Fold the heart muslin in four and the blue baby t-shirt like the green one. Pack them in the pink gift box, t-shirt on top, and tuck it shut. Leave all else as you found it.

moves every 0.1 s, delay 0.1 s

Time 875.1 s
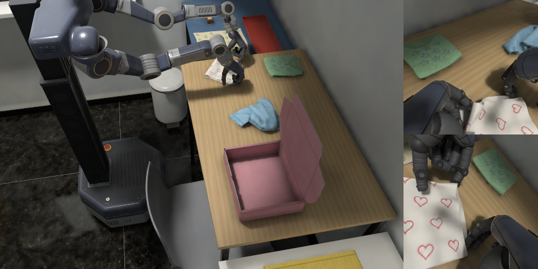C551 R528778556482598488592521534041t515519624i524575625m506575625r490540566l479539560e440739537 L533773589467580450406479528017t515480625i521432625m506464572r490460566l479460559e451724603

hold
Ri500501501
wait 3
Ri500501500
L499499501500500498500
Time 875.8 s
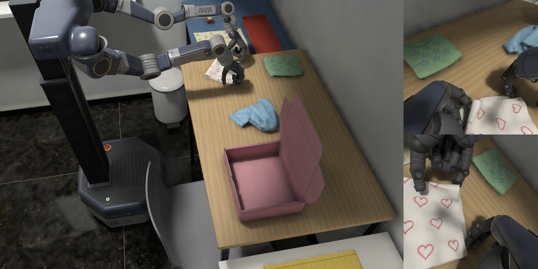C551 R528778556482598488592521534041t515519624i524575626m506575625r490540566l479539560e440739537 L533773589467580450406479528021t515481625i521428626m506464572r490460566l479460559e451724603

L501500502500499497500
Ri500501499 L502501503500499496500
L502501505500499494500
Ri500501500 L502501506500498494500
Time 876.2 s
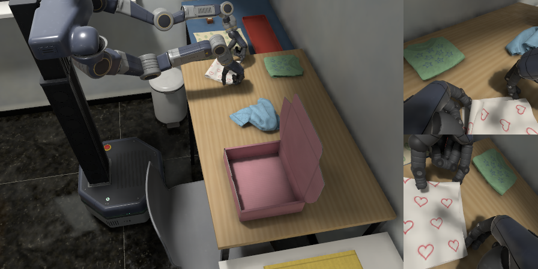C551 R528778556482598488592521534041t515519624i524575625m506575625r490540566l479539560e440739537 L534774590472582450405484527021t515481625i521428626m506464572r490460566l479460559e451726603

Ri500501500 L502501505501498494500
L503500505501498494500
L502500505501498494500
L502499506501497494500
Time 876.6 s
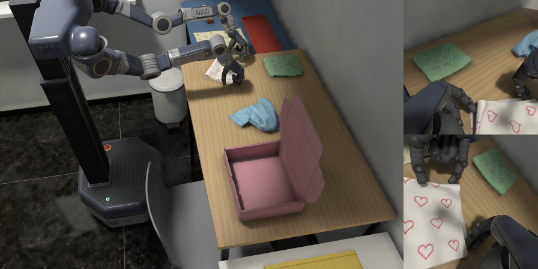C551 R528778556482598488592521534041t515519624i524575625m506575625r490540566l479539560e440739537 L536775593481585450403492524021t515481625i521428626m506464572r490460566l479460559e448730602

Ri500501501 L501500506501497494500
L500499505501498495500
L499499502501499497500
L500499500
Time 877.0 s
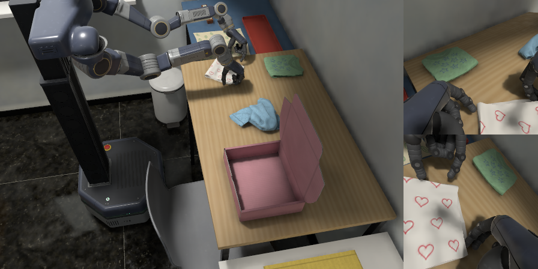C551 R528778556482598488592521534041t515519624i523575626m506575625r490540566l479539560e440739537 L537775596489587451402499521021t515481625i521428626m506464572r490460566l479460559e446734601

hold
hold
hold
R502493496500500498500t500495500i500508500m500505500 L498495499502498499500t500505500i502492500m500483540
R505485492501501496500i500509500 L497490499504497499500t500513500i502484500m501448554
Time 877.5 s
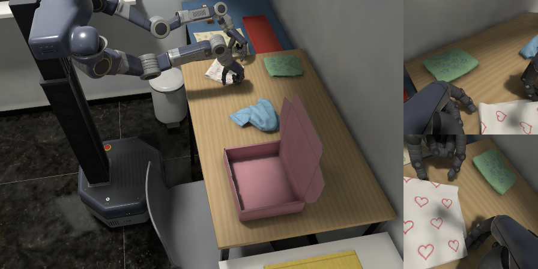C551 R528778556482598488592521534041t515519624i523575626m506575625r490540566l479539560e440739537 L538775596490587451402500521021t515481625i521428626m506464572r490460566l479460559e446734601

R503478484503503494500i500505500 L496486497506496499500t500521500i502477500m501439544e497506487
R499476477504504493500t500498500i500499500 L496485496508495499500t501521499m501459514
R496476473505505493500 L494488493508494499500t501514499i500488499m500478500
R495476472505506493500 L493491492507493499500i500494500
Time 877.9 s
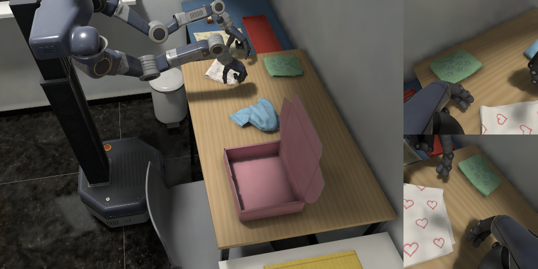C551 R530770550490599492594512531052t515514624i523582626m506580625r490540566l479539560e438741536 L537770595494591458401500514079t515501625i524405626m506409626r490460566l479460559e443738595

R495478471504506493500 L492494491507493500500t500502500i500496500m500493500
R495481471503506493500 L491496491507493500500
R495487468502506494500 L491497491506493500500
R494492466501505495500e495507494 L491497491506493500500
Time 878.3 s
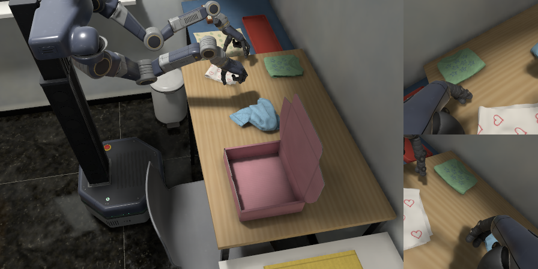C551 R529760538500600500597500523051t515514624i523580626m506580625r490540566l479539560e435745534 L534768592498595468400499503094t515508624i524399626m506399625r490460566l479460559e439744590

R493494465501505495500e495507494 L492497490507493500500
R493494466500505494500 L492498490507493500500
R493494466500506494500 L491498491506493500500
R493495465501506494500 L491498491506492501500
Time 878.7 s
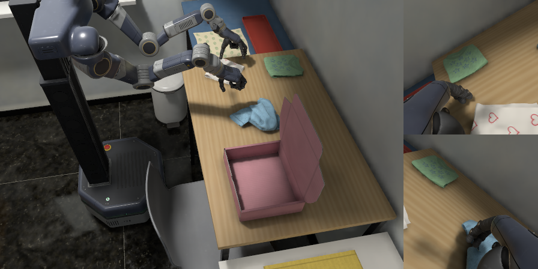C551 R527757523509600501598491515051t515514624i523580626m506580625r490540566l479539560e433748531 L531767589501597478400500492093t515507624i524399626m506399625r490460566l479460559e434747585

R493495466501505494500 L492499491507492501500
R493495466500505495500 L492502491506493500500
R494495466500505495500 L491505491505492500500
R494495468500505494500e499504494 L492506492505492501500
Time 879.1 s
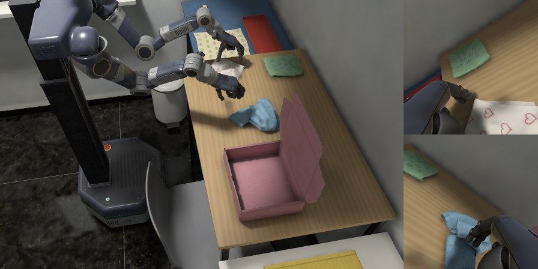C551 R525755508518598501598482507051t515514624i523580626m506580625r490540566l479539560e431752526 L528767585503599487402500481093t515507624i524399626m506399625r490460566l479460559e431750582

R495496475500504495500e499503496 L492507492505492501500
R496497485500503498500 L492508491505491501500
R497498493 L492509491505491501500
L492509492505492501500
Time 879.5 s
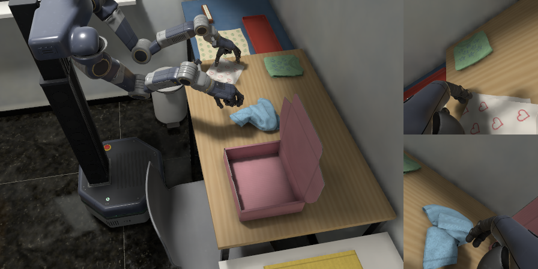C551 R524754497524597500597476501051t515514624i523580626m506580625r490540566l479539560e431754524 L525770581503600495405501468093t515507624i524399626m506399625r490460566l479460559e427752579

L494506495504494501500
L496503497502496501500
L498501498
R499500501500500499500
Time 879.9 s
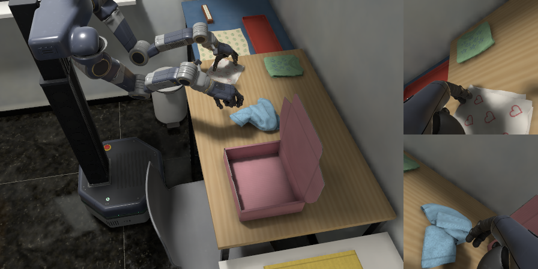C551 R523754497524597500597476500051t515514624i523580626m506580625r490540566l479539560e431754524 L523773579501600500409501459093t515507624i524399626m506399625r490460566l479460559e426753577

hold
R499499500
hold
hold
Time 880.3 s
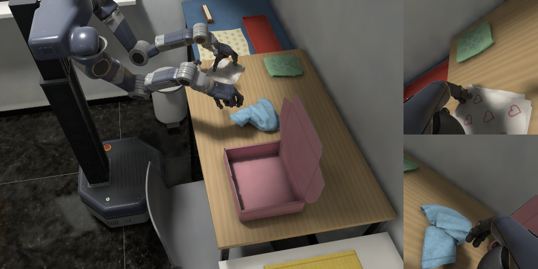C551 R524754497524597500597476500051t515514624i523580626m506580625r490540566l479539560e430754523 L522773579501600500409501459093t515507624i524399626m506399625r490460566l479460559e426753577

hold
R499499501 L499500501
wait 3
L499505500
L499511500
L499512501
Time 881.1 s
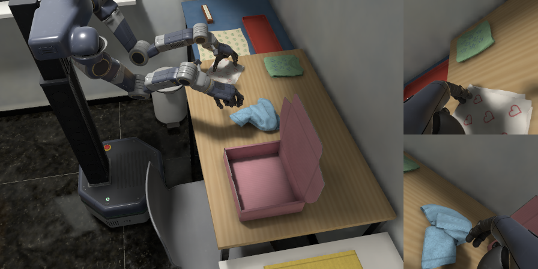C551 R524754497524597500597476500051t515514624i523580626m506580625r490540566l479539560e430754523 L523774579501600500409501459093t515507624i524399626m506399625r490460566l479460559e425753578

L499510501
L499507500
L499504500
L498501500500503500500
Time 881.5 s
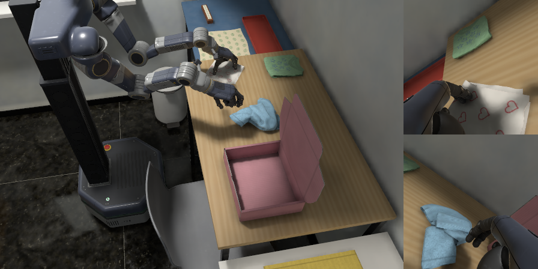C551 R524754497524597500597476500051t515514624i523580626m506580625r490540566l479539560e430754523 L523779579501600500409501459094t515507624i524399626m506399625r490460566l479460559e424754578

L498501500500506500500
L499501500500509500500
L499501501500512500500
L498501501500513500500
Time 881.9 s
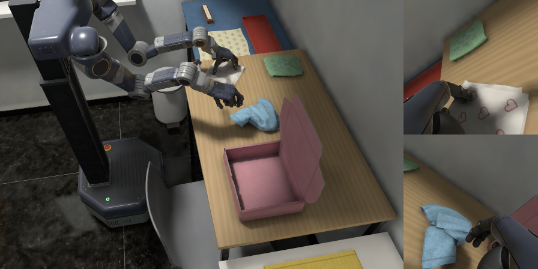C551 R524754497524597500597476500051t515514624i523580626m506580625r490540566l479539560e430754523 L523779579501600500406501466094t516508624i524399626m506399625r490460566l479460559e423754579

L498501501500512500500i500500499
L498501501500508500500
Lt499499500
hold
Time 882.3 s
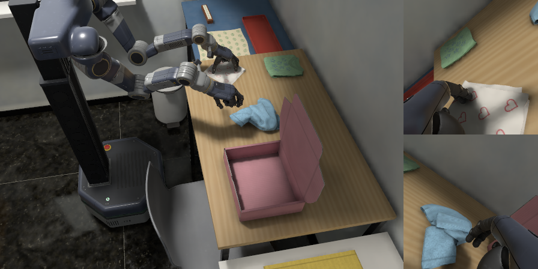C551 R524754497524597500597476500051t515514624i523580626m506580625r490540566l479539560e430754523 L522779579501600500402501482094t516508624i524399625m506399625r490460566l479460559e423755581

Li500500501
L499501501500501500500t498499501
L499501501500504500500
L498501501500507500500
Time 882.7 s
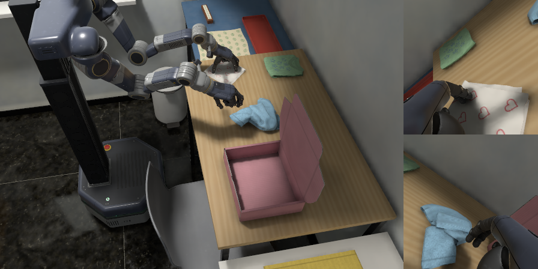C551 R524754497525597500597475500051t515514624i523580626m506580625r490540566l479539560e430754523 L523779579501600500401501483094t515508624i524399626m506399625r490460566l479460559e423755581

L498501502500510500500m501499501
L498501503500513500500
L498501503500514500500
L498501503500515500500
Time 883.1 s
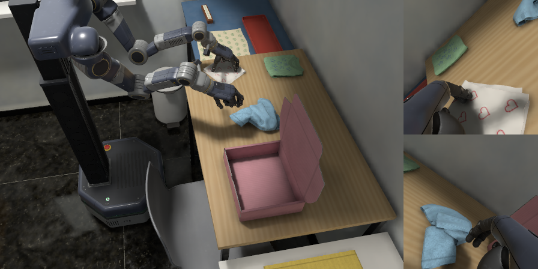C551 R524754497525597500597475500051t515514624i523580626m506580625r490540566l479539560e430754523 L522779580501600500400501499094t515507624i524399626m507398626r490460566l479460559e423756583

L497502503500515500500t500496501i500501500m500501500
L497501503500515500500t500490502i500504501m500504500r500499498l500500499
L497501504500514500500t500484502i500506501m500507500r500500497l500500497
L498502504500514500500r500500497
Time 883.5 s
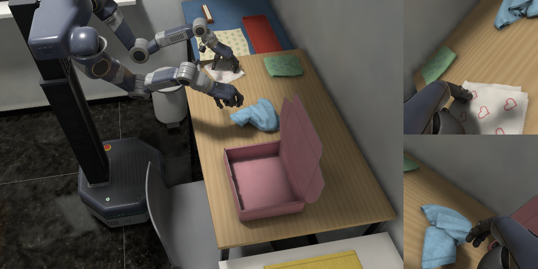C551 R524753497525597500597475500051t515514624i523580626m506580625r490540566l479539560e430754523 L522779581501600500402501520087t516503626i524401626m507400626r490459565l479460558e424756586

L498502505500513500500t499492501r500500497l501499498
L499503505500512500500t499498500r500500497l501499498
L499503504500511500500t499502499i500499499m500499500l501499498
L498503504500510500500t498504499i500498499m500498500r500500497l500500498
